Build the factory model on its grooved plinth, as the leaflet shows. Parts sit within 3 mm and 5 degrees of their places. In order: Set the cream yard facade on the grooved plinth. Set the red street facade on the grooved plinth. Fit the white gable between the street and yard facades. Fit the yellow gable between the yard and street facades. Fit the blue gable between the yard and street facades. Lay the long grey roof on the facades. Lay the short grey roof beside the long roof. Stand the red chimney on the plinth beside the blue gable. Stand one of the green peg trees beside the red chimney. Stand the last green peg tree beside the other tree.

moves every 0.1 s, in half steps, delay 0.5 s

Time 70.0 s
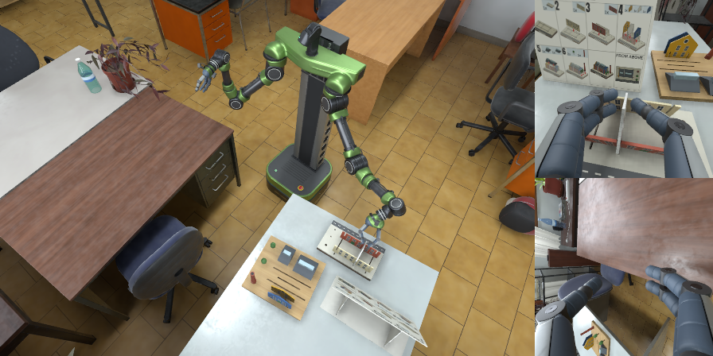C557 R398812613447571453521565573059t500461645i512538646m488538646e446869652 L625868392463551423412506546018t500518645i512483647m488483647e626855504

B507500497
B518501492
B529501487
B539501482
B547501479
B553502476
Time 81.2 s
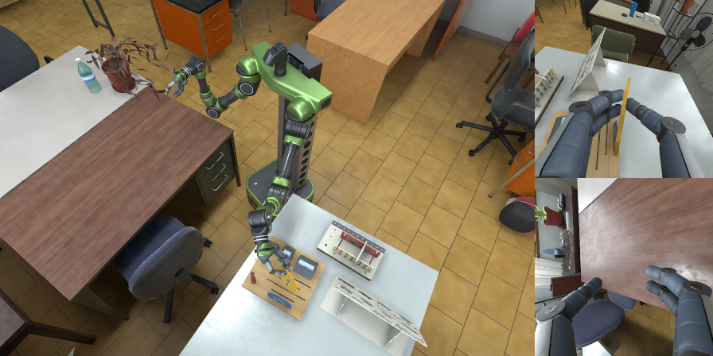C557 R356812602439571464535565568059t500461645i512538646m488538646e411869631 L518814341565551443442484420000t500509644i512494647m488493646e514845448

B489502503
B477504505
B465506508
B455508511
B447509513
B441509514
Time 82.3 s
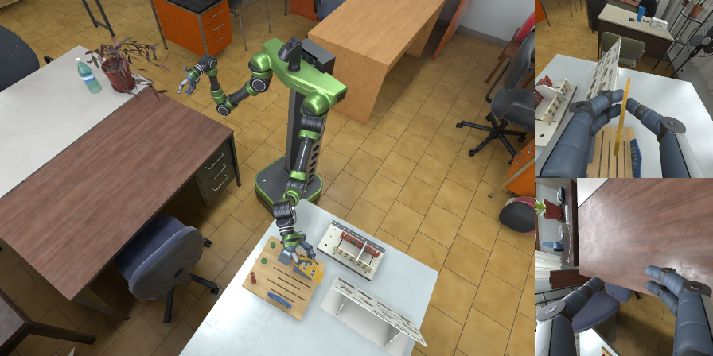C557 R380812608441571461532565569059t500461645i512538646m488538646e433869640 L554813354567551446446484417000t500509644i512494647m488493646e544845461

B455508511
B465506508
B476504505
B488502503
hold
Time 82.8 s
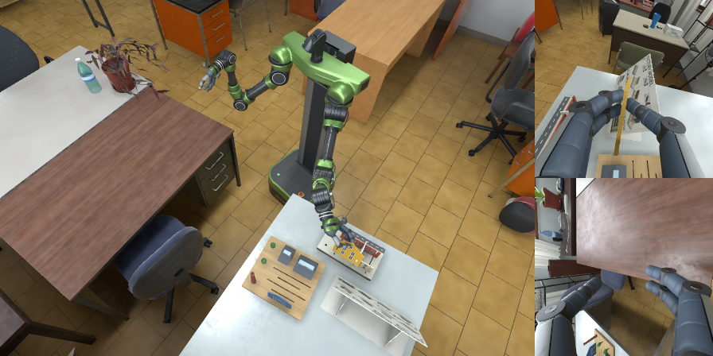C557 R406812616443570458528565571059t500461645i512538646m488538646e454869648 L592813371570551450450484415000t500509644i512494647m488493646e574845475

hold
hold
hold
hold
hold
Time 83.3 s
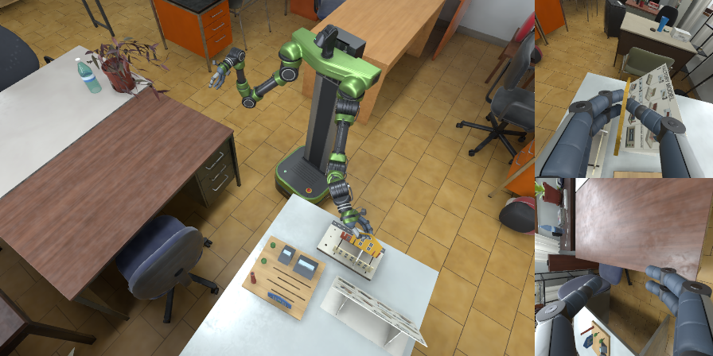C557 R418812620444570457527565571059t500461645i512538646m488538646e468869654 L609813379571551451452484414000t500509644i512494647m488493646e592844485

hold
Lt500476487i500527484
hold
hold
hold
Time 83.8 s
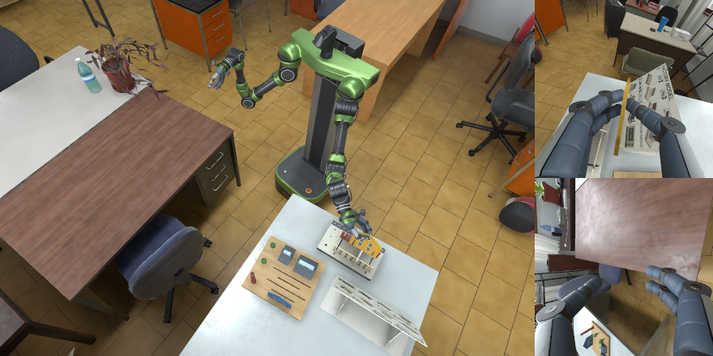C557 R417812619444571457527565571059t500461645i512538646m488538646e468869654 L609813379571551451452484414000t500509644i512494647m488493646e592845485

L509508505501510499500
L516520504500520497500
L527534506501532496500
L533542506503540494500
L536546509503546494500
L536548509501548493500
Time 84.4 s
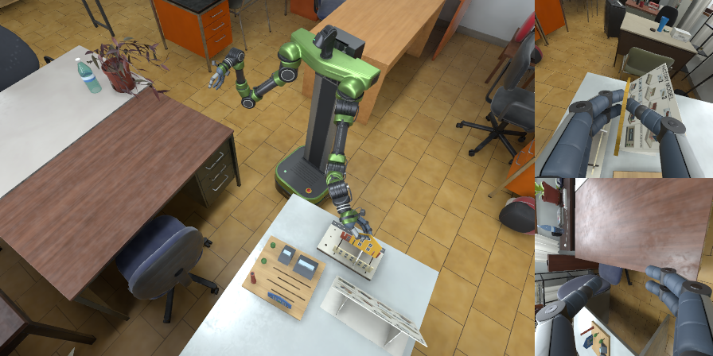C557 R417812619444571457527565571059t500461645i512538646m488538646e468869654 L609813379571551451452484414000t500509644i512494647m488493646e592845485

L539548509501548493500
L539548509501548493500
L539548509503548494500
L537550507503548494500
L537548507503548494500
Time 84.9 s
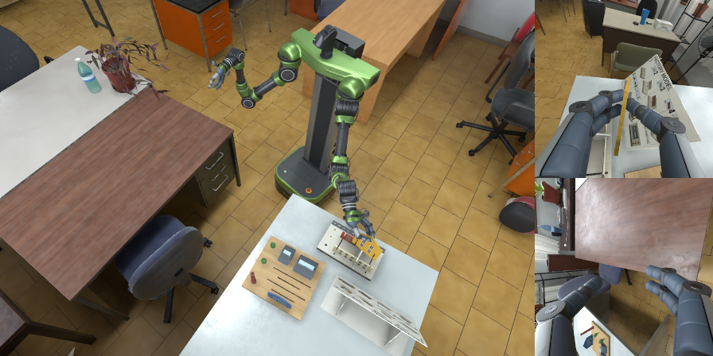C557 R417812619444571457527565571059t500461645i512538646m488538646e468869654 L614821379558550435431488429000t500509644i512494647m488493646e602857491

L537550507503548494500
L538548506503548494500
L538548506501548493500
L538546506501548493500
L537548507503548494500
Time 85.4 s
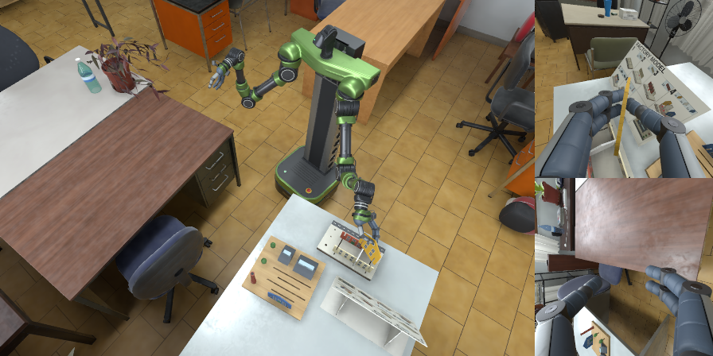C557 R417812619444571457527565571059t500461645i512538646m488538646e468869654 L621832380535548420410493456000t500509644i512494647m488493646e615865497

L537548504503548494500
L537546504503548494500
L537548504503548494500
L538548506503548494500t500477488i500527483
L537546504501548493500
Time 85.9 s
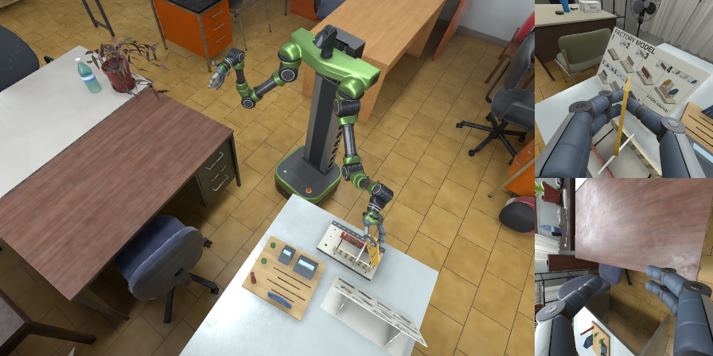C557 R417812619444571457527565571059t500461645i512538646m488538646e468869654 L628843381509549413401498489000t500509644i512494647m488493646e626866500

L537544504501546493500
L531538505503540494500
L523528505503532494500
L513516504
L506506503501510499500
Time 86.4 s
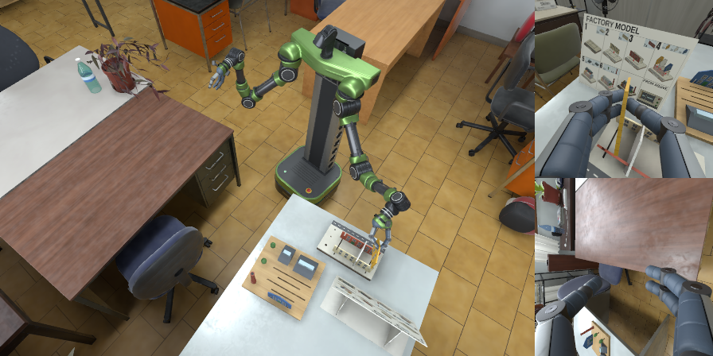C557 R417812619444571457527565571059t500461645i512538646m488538646e468869654 L634852381484550415402502520000t500509644i512494647m488493646e635861498

L503500503
hold
Lm500525485
hold
hold
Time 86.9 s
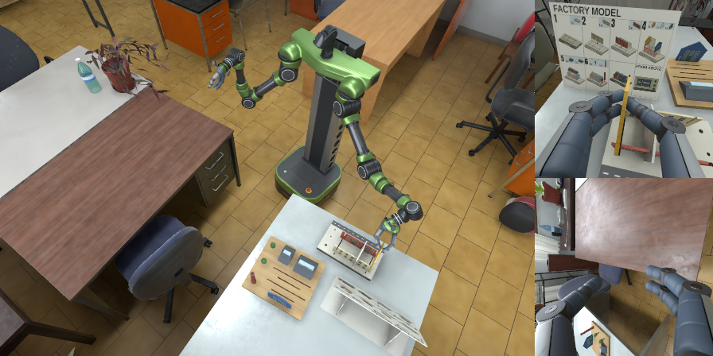C557 R417812619444571457527565571059t500461645i512538646m488538646e468869654 L640860382464552423411506546000t500509644i512494646m488493646e642851493

hold
L499496504
hold
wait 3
L500502500500498503500
L500506497500496506500
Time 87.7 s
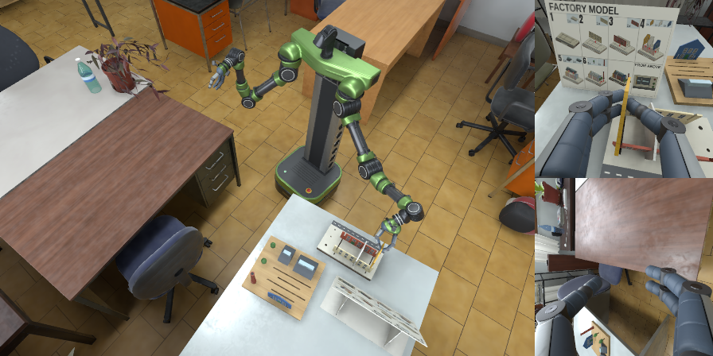C557 R417812619444571457527565571059t500461645i512538646m488538646e468869654 L640861382463553424412506547000t500509644i512494646m488493646e642850493

L500510500500496506500
L500510500
L501512501
L500512503
L500512503
L500512503i500528482
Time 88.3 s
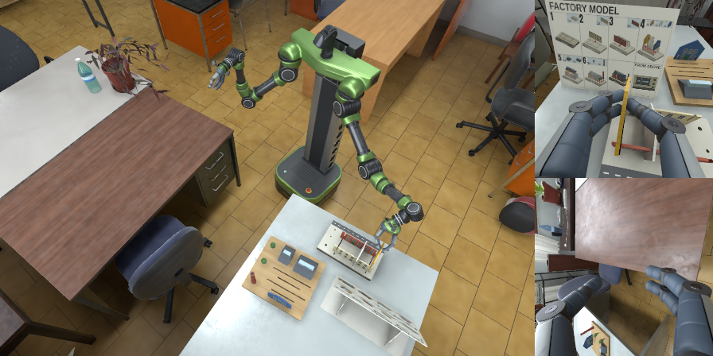C557 R417812619444571457527565571059t500461645i512538646m488538646e468869654 L640861381462552423411504546000t500509644i512494646m488493646e642851493

L500512503
L500512503
L500512503
L500512503
L500512503
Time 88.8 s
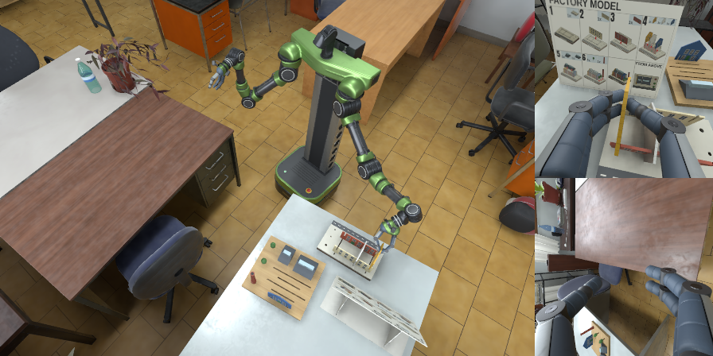C557 R417812619444571457527565571059t500461645i512538646m488538646e468869654 L640864381463552423411503545000t500509644i512494646m488493646e642852494

L501512501
L501512501
L500512503
L500512503
L500512503
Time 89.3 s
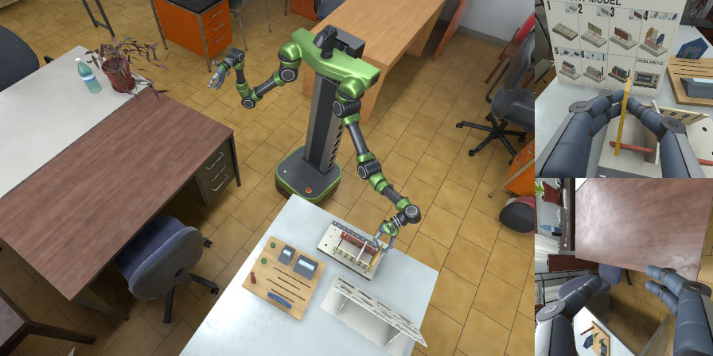C557 R417812619444571457527565571059t500461645i512538646m488538646e468869654 L640868381463552423411503546000t500509644i512494646m488493646e642852494

L500510503
L500506503
hold
hold
hold
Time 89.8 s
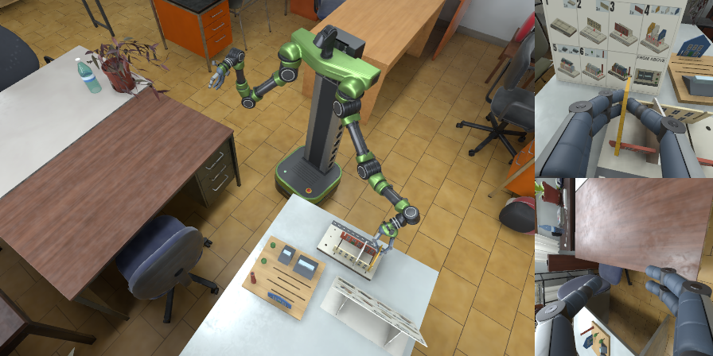C557 R417812619444571457527565571059t500461645i512538646m488538646e468869654 L640870381463552423411503545000t500509644i512494646m488493646e642853494

L500498503
L500500503503500500500
L500504503504500501500
L501506501t500477489
L501510501
L500512503
L500512503
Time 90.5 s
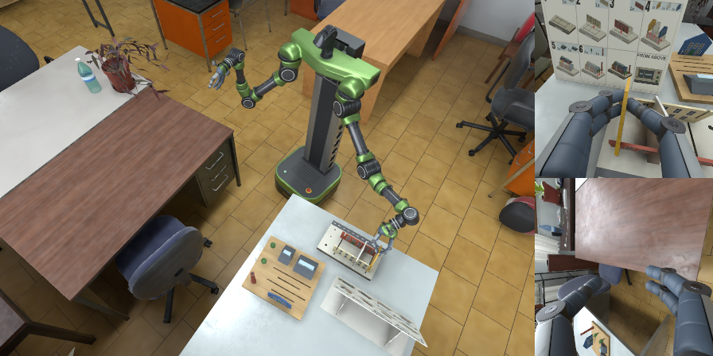C557 R417812619444571457527565571059t500461645i512538646m488538646e468869654 L640872381463552423411503545000t500509644i512494646m488493646e642853495

L500512503
L500512503
L500512503
L500512503
L500512503
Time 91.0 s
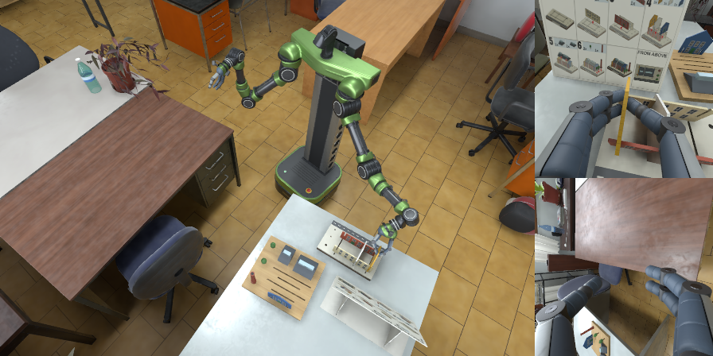C557 R417812619444571457527565571059t500461645i512538646m488538646e468869654 L640874381462553424411502546000t500510645i512495646m488494646e642853494

L500512503
L500512503
L500512503
L500512503
L500514503
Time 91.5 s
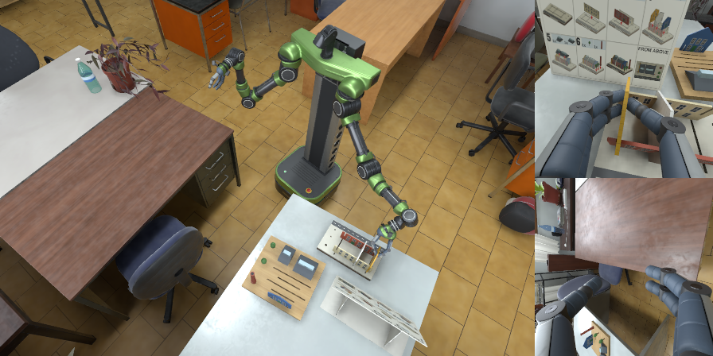C557 R417812619444571457527565571059t500461645i512538646m488538646e468869654 L640877381462553424411502546000t500510645i512495646m488494646e642853494

L500514503
L500512503
L500512503
L499516501
L500516500
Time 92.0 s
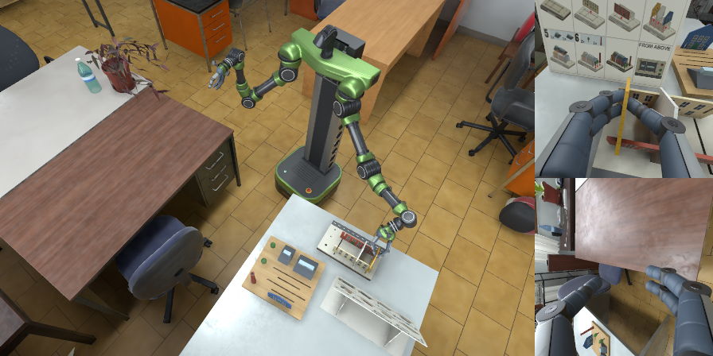C557 R417812619444571457527565571059t500461645i512538646m488538646e468869654 L640880381462553424411502546000t500510645i512495646m488494646e642853495

hold
L500500500500500500500
L499500499501500499500
hold
hold
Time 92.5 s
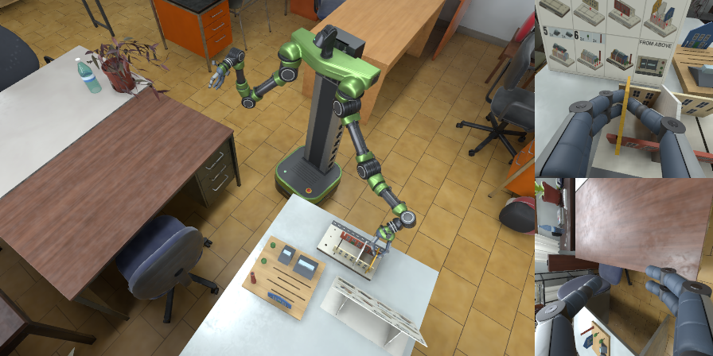C557 R417812619444571457527565571059t500461645i512538646m488538646e468869654 L640882382462553424411502546000t500510645i512495646m488494646e642853495

hold
hold
hold
L500502500501500501500
L501506501
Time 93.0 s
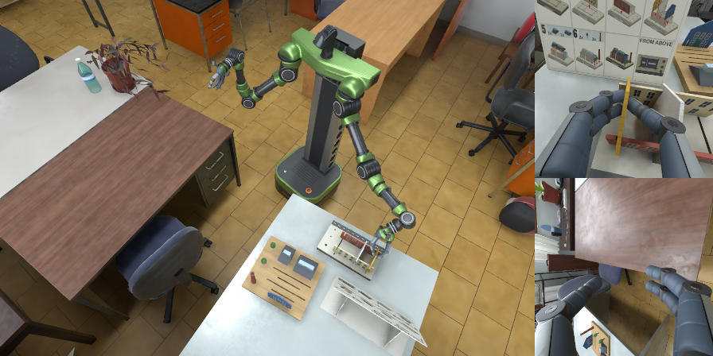C557 R417812619444571457527565571059t500461645i512538646m488538646e468869654 L640883381462553424411502546000t500510645i512495646m488494646e642853495

L501506501503500503500
L501502501501500501500
hold
L500498503
hold
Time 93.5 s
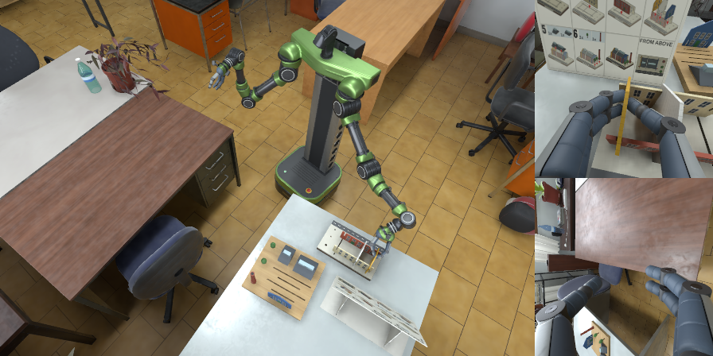C557 R417812619444571457527565571059t500461645i512538646m488538646e468869654 L640883381462553424411502546000t500510645i512495646m488494646e642853495

hold
Lt500483492i500519489m500518490
Lt500495498i500506497m500505497
Lt500501500i500499500m500499500
Lt500502500i500498500m500498500
Lt500503500i500497500m500497500
Lt500504500i500495500m500495500
Lt500507500i500491500m500492500
Lt500504500
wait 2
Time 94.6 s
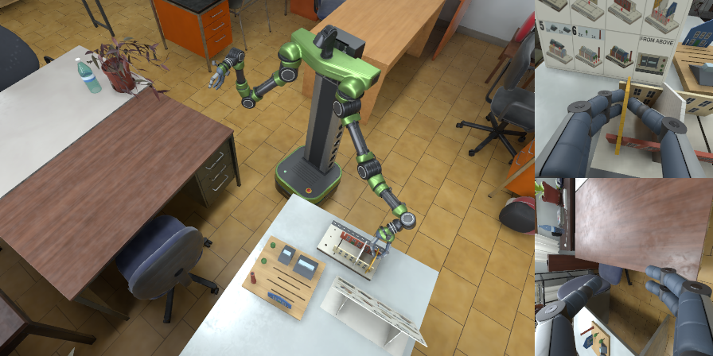C557 R417812619444571457527565571059t500461645i512538646m488538646e468869654 L640884381462554425411501546004t500513645i512493646m488491646e642852494

L502492504
L505474510
L506448514
L508418515
L505394513
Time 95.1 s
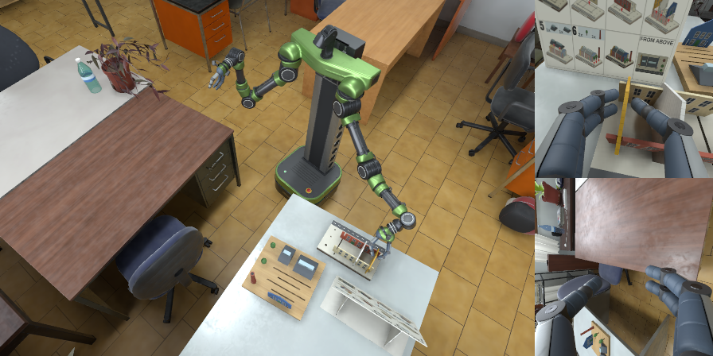C557 R417812619444571457527565571059t500461645i512538646m488538646e468869654 L640884381462554425411501546018t500518645i512484646m488484646e642852494

L503376508
L500364506
L500358503
L500360503
L500380503
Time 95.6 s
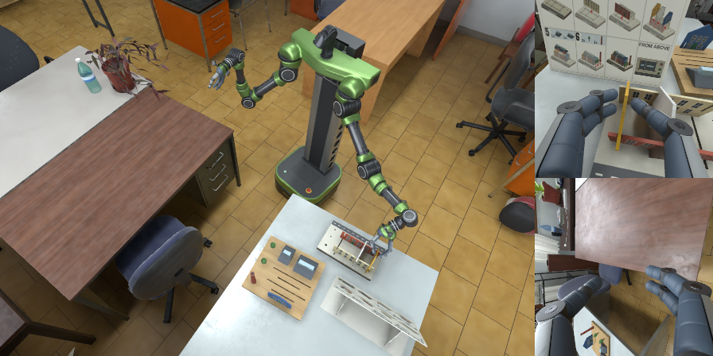C557 R417812619444571457527565571059t500461645i512538646m488538646e468869654 L641877383462554425411501546018t500518645i512483646m488483646e642854495

L500408503
L500444503
hold
hold
hold
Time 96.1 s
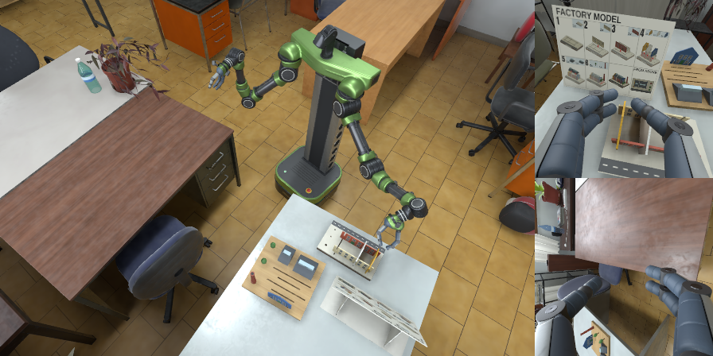C557 R417812619444571457527565571059t500461645i512538646m488538646e468869654 L641847383462554425411501546018t500518645i512483646m488483646e645845491

hold
B502500499
B509500496
B518501492
B527501487
